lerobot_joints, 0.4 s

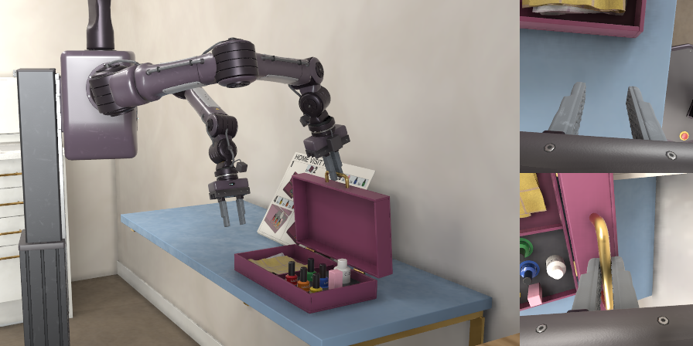R joints 106 36 -108 81 -66 3 33, 643 -185 284, 34 9 -94, 91 23 35, 10. L joints 90 34 -115 111 -46 -9 86, 417 29 117, 9 -33 -94, -97 -25 0, 40. Torso joints 813. Base. Camera -24 -1852 607, 26 95 -18, 96 -26 0
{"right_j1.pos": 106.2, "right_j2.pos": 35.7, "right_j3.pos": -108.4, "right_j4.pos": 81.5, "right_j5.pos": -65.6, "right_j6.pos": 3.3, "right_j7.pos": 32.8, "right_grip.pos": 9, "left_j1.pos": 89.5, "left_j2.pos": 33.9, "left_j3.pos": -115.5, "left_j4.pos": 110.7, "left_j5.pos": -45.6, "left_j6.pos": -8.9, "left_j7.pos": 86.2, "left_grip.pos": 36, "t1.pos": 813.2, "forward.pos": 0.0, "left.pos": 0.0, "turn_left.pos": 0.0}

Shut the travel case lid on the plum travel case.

{"right_j1.pos": 108.7, "right_j2.pos": 44.1, "right_j3.pos": -110.1, "right_j4.pos": 96.6, "right_j5.pos": -71.9, "right_j6.pos": 5.1, "right_j7.pos": 37.9, "right_grip.pos": 0, "left_j1.pos": 89.7, "left_j2.pos": 33.8, "left_j3.pos": -115.4, "left_j4.pos": 110.6, "left_j5.pos": -45.7, "left_j6.pos": -8.7, "left_j7.pos": 86.3, "left_grip.pos": 36, "t1.pos": 812.0, "forward.pos": -0.2, "left.pos": 0.1, "turn_left.pos": 0.0}
